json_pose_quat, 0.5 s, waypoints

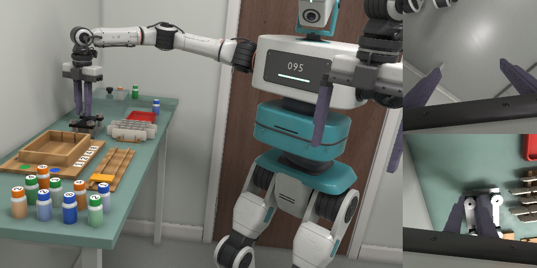R 453 -618 62, 0 0 -100, -41 91 0, 23. L 445 294 229, 0 0 -100, 0 100 0, 128. Base. Camera 1091 481 457, -71 -61 -34, -67 74 9
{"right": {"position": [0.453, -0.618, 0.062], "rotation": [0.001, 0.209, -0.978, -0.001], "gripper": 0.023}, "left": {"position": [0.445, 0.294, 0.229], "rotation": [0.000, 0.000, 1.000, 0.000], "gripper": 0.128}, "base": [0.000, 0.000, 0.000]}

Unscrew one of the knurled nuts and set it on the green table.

{"right": {"rotation": [0.001, 0.506, -0.862, -0.001], "gripper": 0.000}}
